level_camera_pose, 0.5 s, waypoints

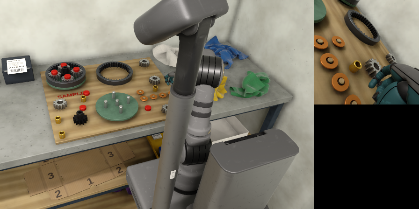R 143 763 1053, -1 100 1, -66 -2 75, 28, tips 13 11 90, 13 67 91, 5 36 62. Base. Camera 814, 6 63 77, 100 -10 0
R536691513499600501434498575028t500500500i500500500m500500500 B500500500

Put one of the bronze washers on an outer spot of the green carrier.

R536699514498600501434498575028
